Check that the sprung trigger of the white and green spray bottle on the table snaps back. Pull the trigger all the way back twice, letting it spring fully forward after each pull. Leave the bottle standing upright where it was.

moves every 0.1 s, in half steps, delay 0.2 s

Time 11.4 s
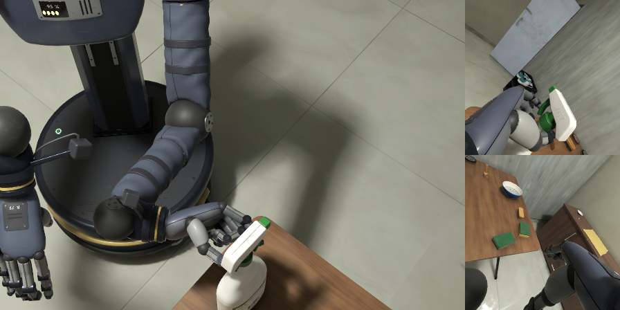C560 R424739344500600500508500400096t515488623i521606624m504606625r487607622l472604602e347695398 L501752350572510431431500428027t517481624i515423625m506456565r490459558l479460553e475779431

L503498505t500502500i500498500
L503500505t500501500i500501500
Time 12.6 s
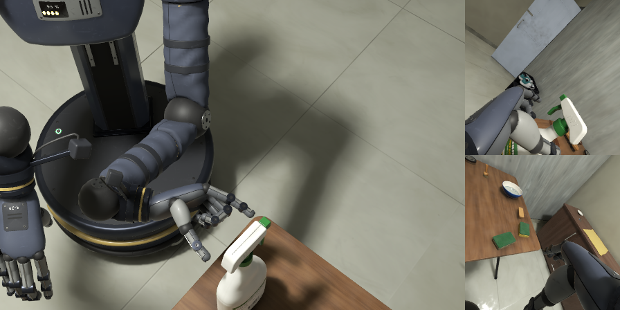C560 R424739344500600500508500400096t515488623i521606624m504606625r487607622l472604602e347695398 L492752361572510431431500428062t515506624i515401625m506456574r490460564l478460558e474782436

L455502541l501501501e458514531
Le486504511
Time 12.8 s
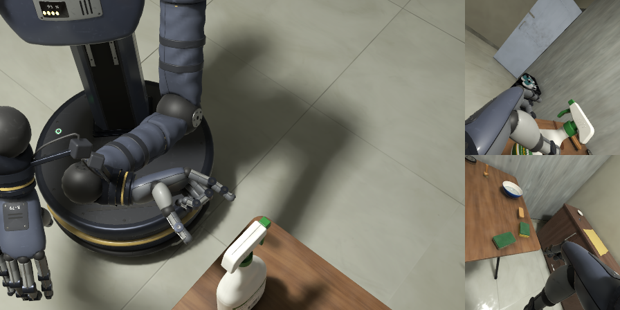C560 R424739344500600500508500400096t515488623i521606624m504606625r487607622l472604602e347695398 L484753369572511431431500428061t515505625i515401625m506456574r490460565l478460559e469786441

hold
hold
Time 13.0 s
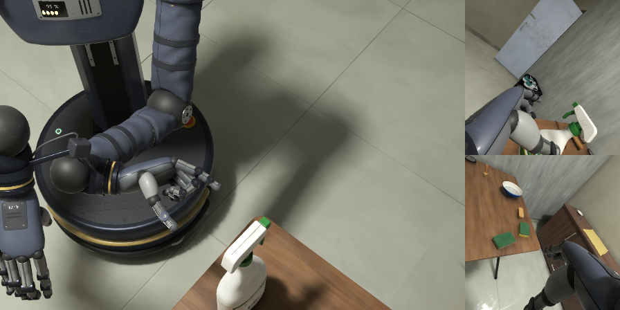C560 R424739344500600500508500400096t515488623i521606624m504606625r487607622l472604602e347695398 L480753372572511431431500428061t515505624i515401625m506456574r490460566l479461559e464787445

hold
hold
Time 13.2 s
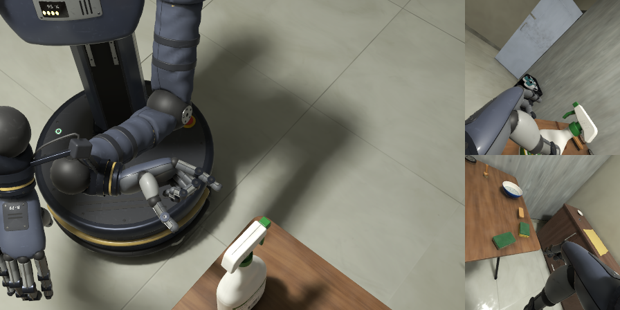C560 R424739344500600500508500400096t515488623i521606624m504606625r487607622l472604602e347695398 L480753372572511431431500428061t515505624i515401625m506456574r490460566l479461559e464787445

hold
L501500502
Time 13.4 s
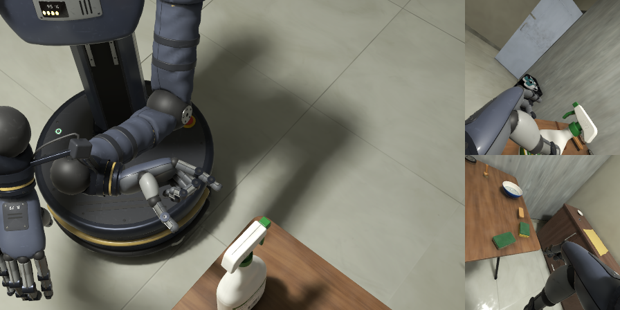C560 R424739344500600500508500400096t515488623i521606624m504606625r487607622l472604602e347695398 L480753372572510431431500428061t515505624i515401625m506456574r490460566l479461559e464787445

hold
hold
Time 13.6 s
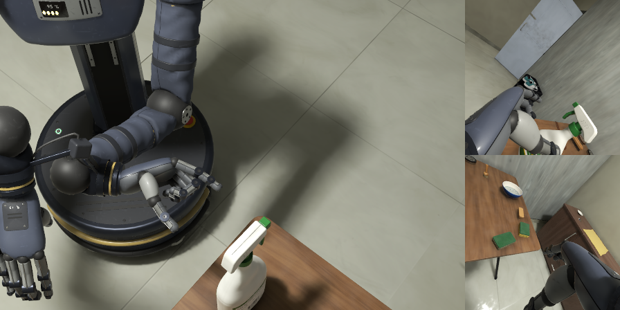C560 R424739344500600500508500400096t515488623i521606624m504606625r487607622l472604602e347695398 L480753372572510431431500428061t515505624i515401625m506456574r490460566l479461559e464787445

hold
hold
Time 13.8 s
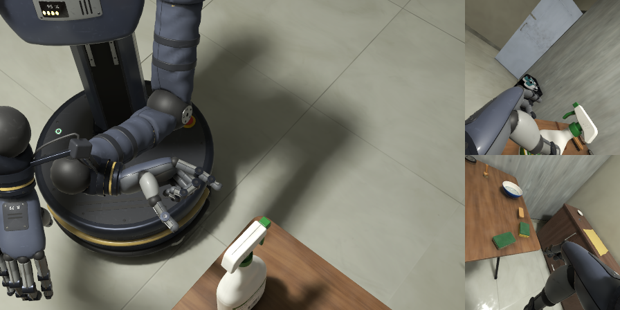C560 R424739344500600500508500400096t515488623i521606624m504606625r487607622l472604602e347695398 L480753372572510431431500428061t515505624i515401625m506456574r490460566l479461559e464787445

hold
hold
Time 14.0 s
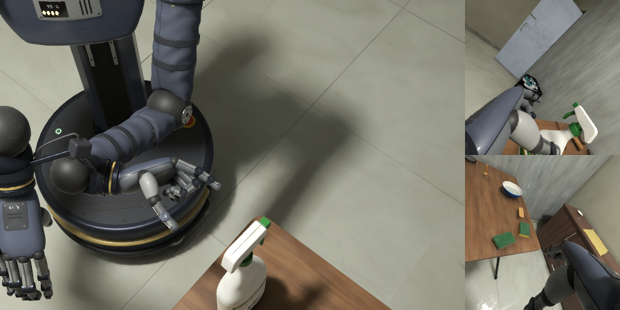C560 R424739344500600500508500400096t515488623i521606624m504606625r487607622l472604602e347695398 L480753372572510431431500428061t515505624i515401625m506456574r490460566l479461559e464787445

hold
hold
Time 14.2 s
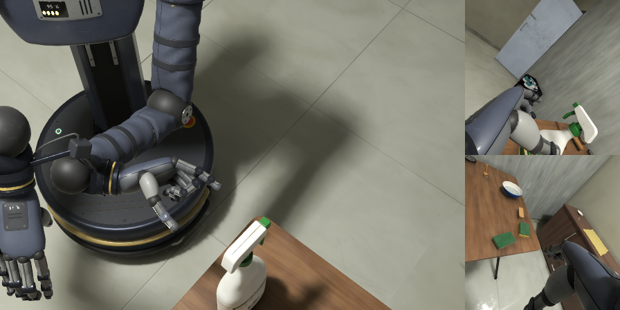C560 R424739344500600500508500400096t515488623i521606624m504606625r487607622l472604602e347695398 L480753372572510431431500428061t515505624i515401625m506456574r490460566l479461559e464787445

done
